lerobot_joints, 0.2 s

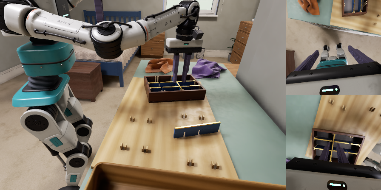R joints 75 25 -54 56 61 -106 116, 608 -265 88, 0 0 -100, -100 7 0, 28. L joints 118 5 -81 98 -60 97 -83, 301 -49 271, 0 0 -100, 0 -100 0, 128. Torso joints 380. Base. Camera 341 -848 373, 16 85 -50, 98 -18 0
{"right_j1.pos": 75.5, "right_j2.pos": 25.2, "right_j3.pos": -53.9, "right_j4.pos": 55.7, "right_j5.pos": 61.3, "right_j6.pos": -105.7, "right_j7.pos": 116.2, "right_grip.pos": 22, "left_j1.pos": 118.3, "left_j2.pos": 4.7, "left_j3.pos": -80.7, "left_j4.pos": 97.9, "left_j5.pos": -60.2, "left_j6.pos": 96.6, "left_j7.pos": -82.7, "left_grip.pos": 100, "t1.pos": 380.5, "forward.pos": 0.0, "left.pos": 0.0, "turn_left.pos": 0.0}

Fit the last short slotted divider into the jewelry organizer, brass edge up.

{"right_j1.pos": 75.9, "right_j2.pos": 30.3, "right_j3.pos": -53.0, "right_j4.pos": 57.3, "right_j5.pos": 62.5, "right_j6.pos": -107.1, "right_j7.pos": 106.9, "right_grip.pos": 22, "left_j1.pos": 118.3, "left_j2.pos": 4.7, "left_j3.pos": -80.7, "left_j4.pos": 97.9, "left_j5.pos": -60.2, "left_j6.pos": 96.6, "left_j7.pos": -82.7, "left_grip.pos": 100, "t1.pos": 380.4, "forward.pos": 0.1, "left.pos": -0.1, "turn_left.pos": 0.0}
